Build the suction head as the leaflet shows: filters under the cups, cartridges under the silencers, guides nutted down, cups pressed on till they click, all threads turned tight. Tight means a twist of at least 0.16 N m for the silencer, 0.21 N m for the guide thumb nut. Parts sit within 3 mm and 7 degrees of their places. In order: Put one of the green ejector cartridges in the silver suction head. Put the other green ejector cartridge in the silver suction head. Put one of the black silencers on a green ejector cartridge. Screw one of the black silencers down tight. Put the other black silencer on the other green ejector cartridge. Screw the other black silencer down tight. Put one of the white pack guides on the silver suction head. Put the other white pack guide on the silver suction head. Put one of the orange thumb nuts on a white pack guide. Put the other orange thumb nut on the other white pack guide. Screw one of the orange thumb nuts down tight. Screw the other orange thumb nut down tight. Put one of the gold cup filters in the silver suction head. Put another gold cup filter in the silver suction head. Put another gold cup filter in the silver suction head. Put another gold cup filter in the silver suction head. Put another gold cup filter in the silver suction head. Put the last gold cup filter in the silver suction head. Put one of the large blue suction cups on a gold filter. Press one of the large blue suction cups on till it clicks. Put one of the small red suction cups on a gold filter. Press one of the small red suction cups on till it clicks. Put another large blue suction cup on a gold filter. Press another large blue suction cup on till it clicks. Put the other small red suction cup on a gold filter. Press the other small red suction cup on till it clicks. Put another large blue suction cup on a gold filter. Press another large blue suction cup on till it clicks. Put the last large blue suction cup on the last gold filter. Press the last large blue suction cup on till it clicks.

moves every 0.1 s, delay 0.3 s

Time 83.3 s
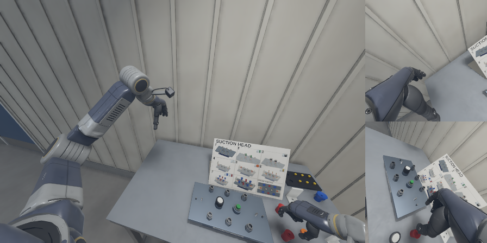C532 R605645293499600501451499587035t515512624i515581626m507543574r490541566l479539560e585633217 L474574371500600500476500403096t515512623i521394624m504394625r487393622l472396602e412569315

R499545482500482499500
R498543484500484499500
R498535489500489500500
R499524494500494500500
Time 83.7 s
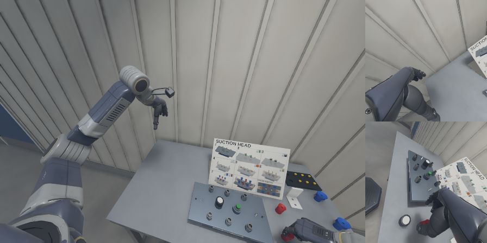C532 R609664284499600500428499570035t515512624i515581626m507543574r490541566l479539560e582634214 L474574371500600500476500403096t515512623i521394624m504394625r487393622l472396602e412569316

R499511497
R499502499500499499500
hold
hold
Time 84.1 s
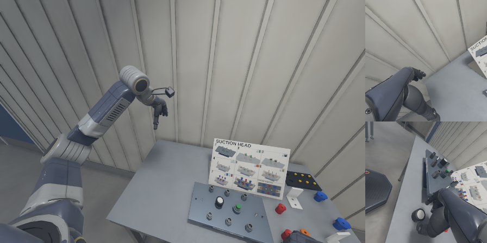C532 R608678281499600500419499559035t515512624i515581626m507543574r490541566l479539560e580635214 L474574371500600500476500403096t515512623i521394624m504394625r487393622l472396602e412569316

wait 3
R499499500
hold
hold
R500513500t500501500i500499500
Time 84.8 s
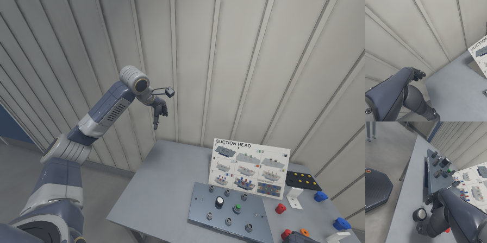C532 R608678281500600500419500558035t515512624i515581626m507543574r490541566l479539560e580635214 L474574371500600500476500403096t515512623i521394624m504394625r487393622l472396602e412569316

R500524500t500510500i500490500
R499518500t500512500i500488500
Rt500511500i500487500
R500500499500500500500t500508500i500493500
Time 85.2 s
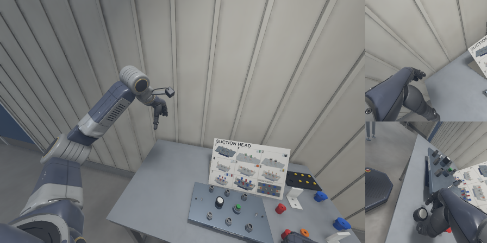C532 R608683281500600500419500558031t515515624i515579626m507543574r490541566l479539560e579635215 L474574371500600500476500403096t515512623i521394624m504394625r487393622l472396602e413569316

Rt500502499i500494498
Rt501510497i502487496m500500497r500500498l500500498
Rt502517495i503480494r500500497l501500497
Rt502521495m500500497r500500497
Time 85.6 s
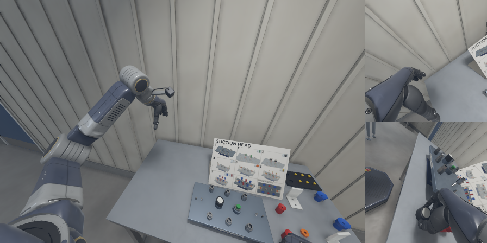C532 R608685281500600500419500558021t515522625i515571626m507543574r490541566l479539560e579635215 L474574371500600500476500403096t515512623i521394624m504394625r487393622l472396602e413569316

R499497499t502521495i503481495m500500497r500500497l501501497
R499488499m500500497r500500497
R500477499m500500497r500500497l500500498
R500463499500498500500m500500497r500500497l500500498e513494497
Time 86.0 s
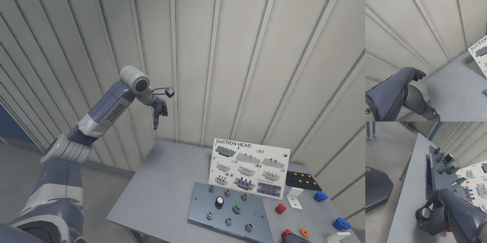C532 R608685281500600500419500558019t515522624i516569625m507543570r490540563l479540556e579635215 L474574371500600500476500403096t515512623i521394624m504394625r487393622l472396602e412569316

R497453501500496500500e519492498
R490452508500495500500m500500497r500501497l500501498e520492503
R482457516500494500500
R473469525500494501500
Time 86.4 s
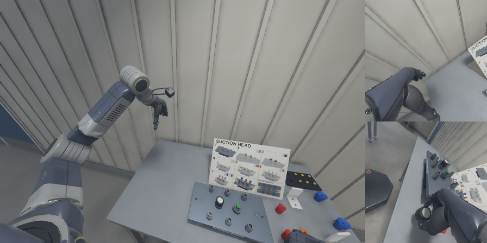C532 R608670282500600500417500556019t515522624i517569625m507543567r490540559l479540553e583633214 L474574371500600500476500403096t515512623i521394624m504394625r487393622l472396602e413569316

R465481531500494501500t503520495m500501498r499501499l500501499
R462488534500495500500
R461491534500495500500
R461492534501494500500m500501499r500501499
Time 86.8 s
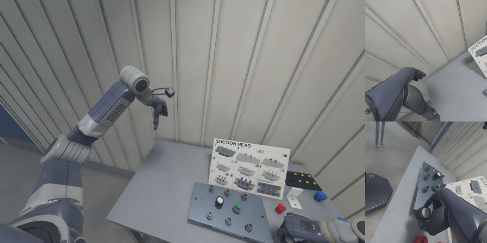C532 R599656290500600500413500549019t515522624i517569625m507543565r490541557l479541552e589631218 L474574371500600500476500403096t515512623i521394624m504394625r487393622l472396602e412569316

R462492535501494500500e513491528
R462493535501495501500e513489531
R464496533501495501500
R473505523501496500500
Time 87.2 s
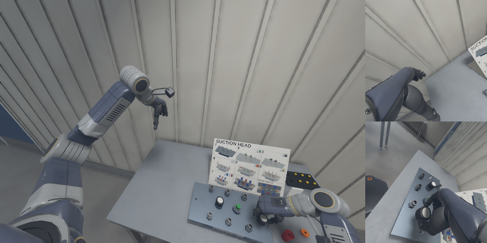C532 R579652308501600499408501540020t515522624i517569625m507545562r490542556l478542551e595628231 L474574371500600500476500403096t515512623i521394624m504394625r487393622l472396602e413569315

R484511513
R493509505
Rt504520495i501481494
hold
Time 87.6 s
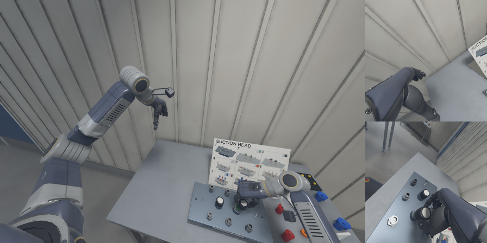C532 R567653318500600500406500535020t515522624i517569625m507545562r490543556l478542551e596626240 L474575371500600500476500403096t515512623i521394624m504394625r487393622l472396602e413569315

hold
hold
R500502499
R500504499501500500500
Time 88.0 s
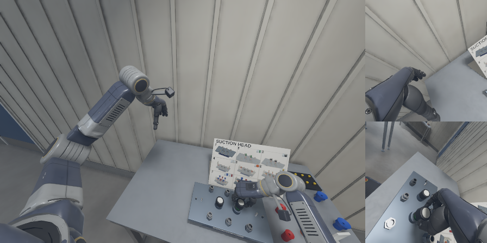C532 R567654319500600500406500535020t517522624i515569625m507545562r490543556l478542551e595626241 L474574371500600500476500403096t515512623i521394624m504394625r487393622l472396602e412569315

R500505499
R500504499
R499504499t501521495
R499505499
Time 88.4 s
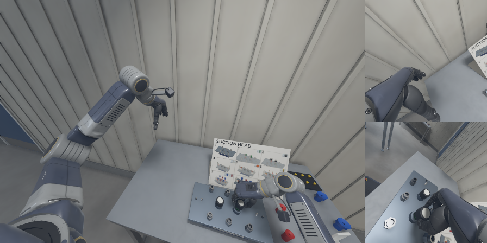C532 R567656319500600501406500535020t517522624i515569625m507545562r490543556l478542551e595627240 L474574371500600500476500403096t515512623i521394624m504394625r487393622l472396602e412569315

R500505499
R501504499
R500504499
R500505499
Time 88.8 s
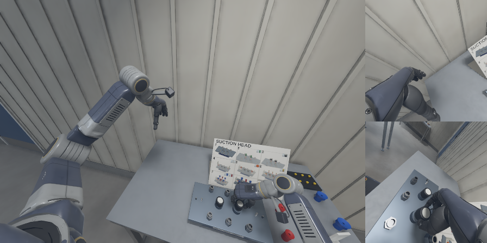C532 R567658319500600501406500535020t516522624i515569625m507545562r490543556l478542551e594628239 L474574371500600500476500403096t515512623i521394624m504394625r487393622l472396602e412569315

R500505499t500520495
R500504499
R500502499
hold
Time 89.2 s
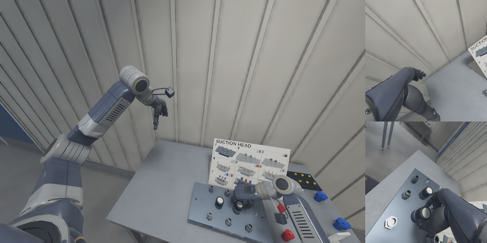C532 R567660319500600501406500535020t516522624i515569625m507545562r490543556l478542551e593628239 L474574371500600500476500403096t515512623i521394624m504394625r487393622l472396602e412569315

hold
hold
Re508495500
Re519488499
Re525483499
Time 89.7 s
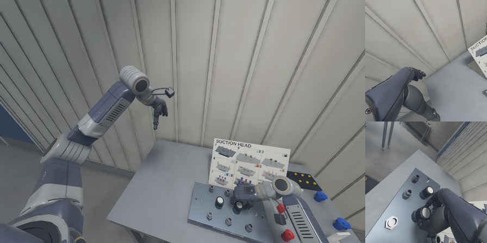C532 R567661319500600501406500535020t516522624i515569625m507545562r490543556l478542551e593628239 L474574371500600500476500403096t515512623i521394624m504394625r487393622l472396602e413569315

Re526480500
Re526477501
Re526475502
Re524473503
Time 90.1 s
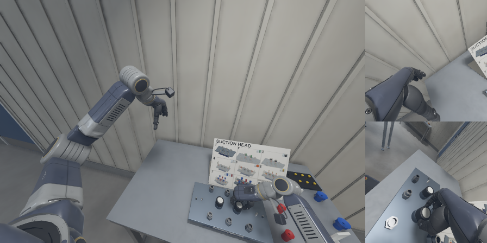C532 R567661319500600501406500535020t516522624i515569625m507545562r490543556l478542551e603622238 L474574371500600500476500403096t515512623i521394624m504394625r487393622l472396602e413569316

Re522472505
Re515480504
hold
Rt499520495
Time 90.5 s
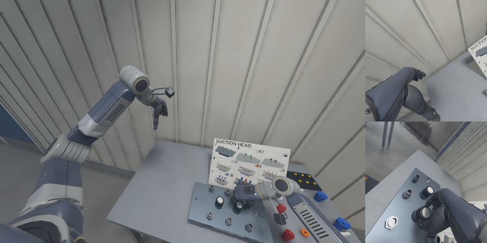C532 R567661319500600501406500535020t516522624i515569625m507545562r490543556l478542551e613611239 L474574371500600500476500403096t515512623i521394624m504394625r487393622l472396602e413569315

hold
hold
R501500499500508500500
R501500499500519500500
R501500499500532500500
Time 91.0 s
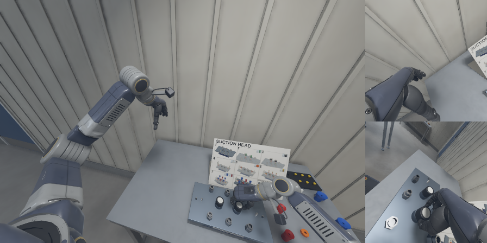C532 R567661319500600501406500535020t515522624i515569625m507545562r490543556l478542551e615609239 L474574371500600500476500403096t515512623i521394624m504394625r487393622l472396602e413569315

R501501499500541500500
R501501499500544500500
R501501499500545500500
R500501500501547500500t504519495i503480494
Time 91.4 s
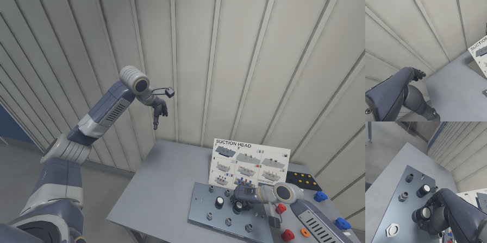C532 R567661319500600500425500566020t513523624i515569625m507545562r490543556l478542551e612614229 L474574371500600500476500403096t515512623i521394624m504394625r487393622l472396602e413569315

R501500500501549500500
R501500499500551500500
R500500499500551500500
R500500499500547500500e453521519
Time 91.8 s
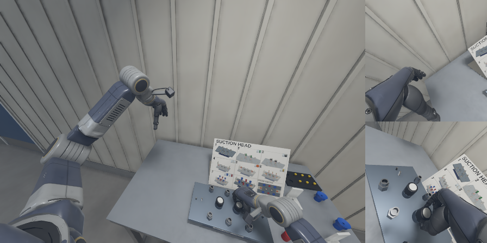C532 R567661319500600501485499599020t512522624i515569625m507545562r490543556l478542551e597627221 L474574371500600500476500403096t515512623i521394624m504394625r487393622l472396602e413569316

R500500498499542500500e477509527
R500500498499540499500t505521495i502481495e495500534
R500501498500540499500
R499500498500539500500
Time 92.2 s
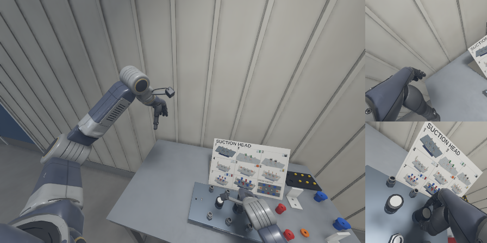C532 R567661320499600501555499584020t513522624i516568625m507545562r490543556l478542551e578637228 L474574371500600500476500403096t515512623i521394624m504394625r487393622l472396602e413569316

R499499498500526500500
hold
hold
hold
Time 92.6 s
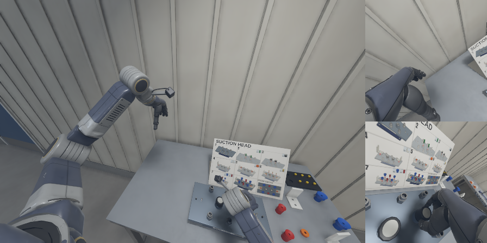C532 R567661319500600501592499540020t514523624i515569626m507545562r490543556l478542551e577635242 L474575371500600500476500403096t515512623i521394624m504394625r487393622l472396602e413569315

R500500499500498501500t502511498i501488497
R500499499499495501500t500501500i500499500e505499499
R501499498499486500500t500499500i500501500
R501500498499471500500t499497500i500502500
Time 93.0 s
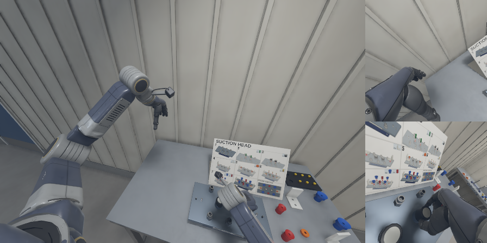C532 R567661319500600501593499537020t514523624i515570626m507545562r490543556l478542551e577635242 L474574371500600500476500403096t515512623i521394624m504394625r487393622l472396602e412569315

R501500498500461501500t499497500i500503500e496506462
R500499498501459501500t500496500i501505500m500499502r500499502l500499501
R500498498501459500500t501498500m500499507l501498503e508498471
R501499499501456500500i501502500m500498507r500498506l501497504
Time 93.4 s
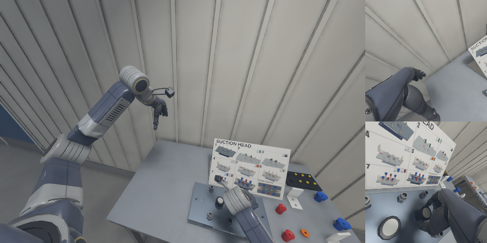C532 R567661319500600499581501558023t514520624i514572626m507545562r490543556l478542551e577636236 L474575371500600500476500403096t515512623i521394624m504394625r487393622l472396602e413569315

R502501499500452500500m500499507r500499504l500499505
R501501499500449500500m500500505
R501500498500449500500r500500502l500500503
R502499498500450501500m500500502r500500502
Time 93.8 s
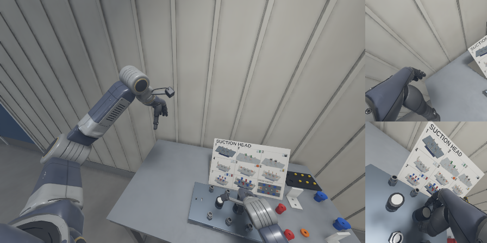C532 R567661319500600500520500598027t515518624i515576626m507543569r490541561l479539555e588632222 L474574371500600500476500403096t515512623i521394624m504394625r487393622l472396602e413569316

R502498499500450501500r500500502l501500502
R501498500500450501500r500500502
R500498501500449501500r500500502
R499498501501447501500
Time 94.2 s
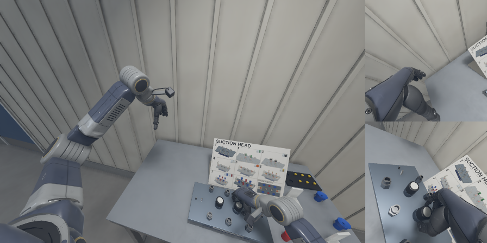C532 R567661319501600499454501589028t515518624i515576626m507543573r490540563l478539558e605620224 L474574371500600500476500403096t515512623i521394624m504394625r487393622l472396602e412569315

R499498501501446501500r500500501
R499498500500446501500e496478556
R499498499500446500500
R500499499501447500500
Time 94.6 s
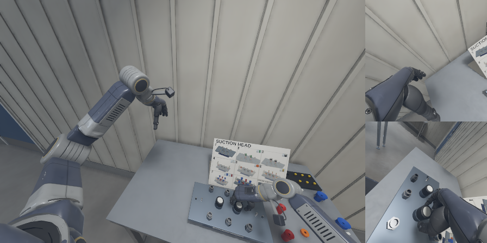C532 R567661319500600500402500521027t515518624i515576626m507543574r490540565l479539560e614607246 L474574371500600500476500403096t515512623i521394624m504394625r487393622l472396602e412569315

R500499499500447500500e479479550
R499499499500447500500
R499499500500447500500e475481540
R500500499500446499500
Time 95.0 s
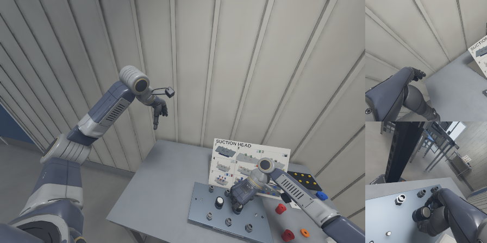C532 R567661319499600500418500443027t515518624i515576626m507543574r490540566l479539560e608598268 L474574371500600500476500403096t515512623i521394624m504394625r487393622l472396602e412569315

R500499499501446499500e479481528
R500499499500457500500e486478520
R501499499500479500500
hold
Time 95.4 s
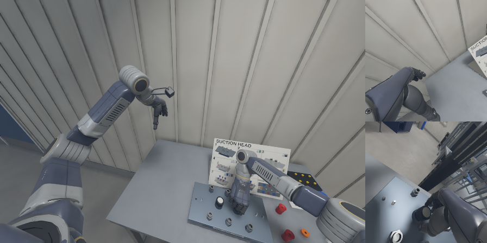C532 R567661319500600500486500401027t515518624i515576626m507543574r490540566l479539560e599590282 L474574371500600500476500403096t515512623i521394624m504394625r487393622l472396602e413569315

R501500498500500500500
hold
hold
hold
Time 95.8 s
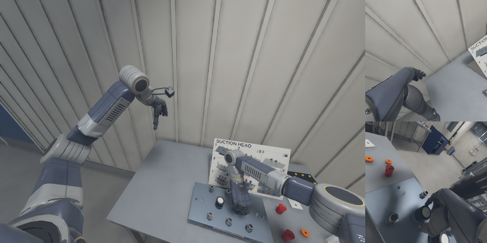C532 R567661319500600500515500401027t515518624i515576626m507543574r490540566l479539560e597586284 L474574371500600500476500403096t515512623i521394624m504394625r487393622l472396602e413569315

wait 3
Rt501507500i500494499
R500500498500501500500t501511500
R500500498500502500500t500506500i500495500
R500499498500503500500t500498500i500496500
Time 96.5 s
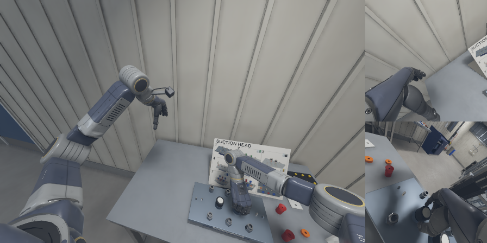C532 R567661319500600500515500401027t515518624i515576626m507543574r490540566l479539560e597587284 L474574371500600500476500403096t515512623i521394624m504394625r487393622l472396602e413569315

R500499498500508500500t500506499i500494499
R500500498500517500500t501515497i501488497m500500497r500500497l500500497
R500500499500533500500t502522494i502482495e509506490
R500500499500547500500m500500497r500500497l501500497
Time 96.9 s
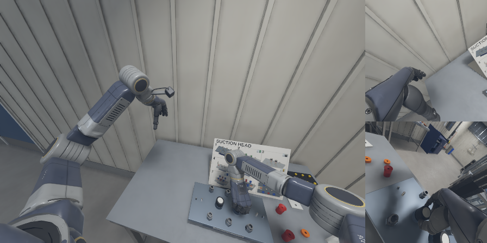C532 R567661318500600500511500401021t515521625i515571625m507543574r490540566l479539560e598587284 L474574371500600500476500403096t515512623i521394624m504394625r487393622l472396602e413569315

R501500499500552500500t502522494i502482495m500500497r500500497l501501498e521515472
R501499498501553500500t502521495i502481495m500500497l501501498e525514465
R500499498501554500500t503520495m500500497r500500497l500500498
R500500498500554500500i503481495m500500497r500500497l500500498e523517454
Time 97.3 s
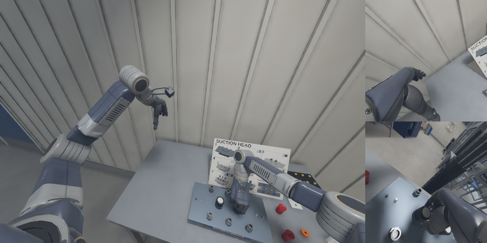C532 R567661319500600499456500410018t515524624i515570625m507543570r490540562l479539556e605592275 L474574371500600500476500403096t515512623i521394624m504394625r487393622l472396602e413569315

R500500499500554501500
R500500499500554500500m500500497r500501498l500501498e515516448
R501500498500554500500
R501500498500553500500e506512451
